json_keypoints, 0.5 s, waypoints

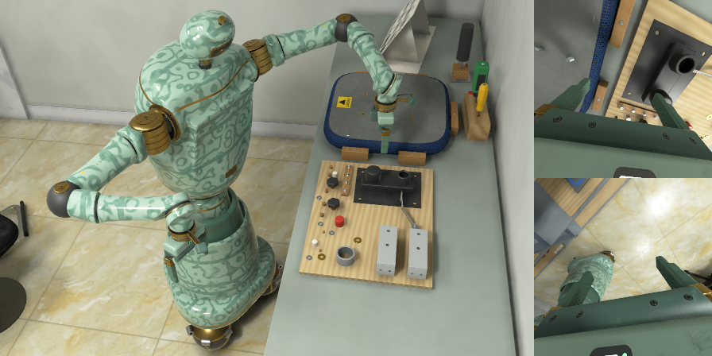R 359 -408 110, -1 0 -100, 0 -100 0, 110. L 532 335 129, 1 0 -100, 55 -84 0, 110. Base. Camera 1250 -1103 1367, -49 57 -66, 79 61 -6
{"right": {"points": [359.9, -407.7, 229.5, 358.6, -342.6, 109.6, 359.0, -472.6, 109.5]}, "left": {"points": [531.1, 335.2, 248.6, 567.3, 280.7, 128.8, 496.2, 389.5, 128.4]}, "base": [0.0, 0.0, 0.000]}

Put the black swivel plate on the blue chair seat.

{"right": {"points": [359.6, -407.5, 229.6, 358.3, -342.5, 109.6, 358.7, -472.5, 109.6]}, "left": {"points": [530.6, 335.4, 248.8, 566.9, 280.9, 129.0, 495.9, 389.7, 128.5]}, "base": [35.9, -24.3, -0.101]}
